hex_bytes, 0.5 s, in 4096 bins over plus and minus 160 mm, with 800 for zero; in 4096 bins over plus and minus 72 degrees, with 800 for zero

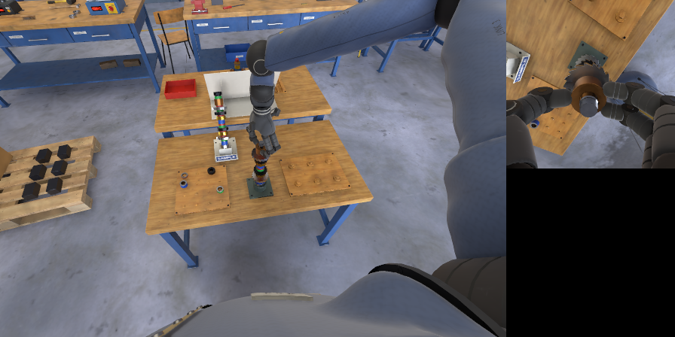R 33 643 592, 2 100 -2, 60 -3 -80, 36, tips 0 -34 160, 15 24 159, -15 25 159. Base. Head -11 52. Camera 930, 0 79 61, 100 0 0

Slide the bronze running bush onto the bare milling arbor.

8037FA807800800800B2480075488380089682E80089F832800800800800800
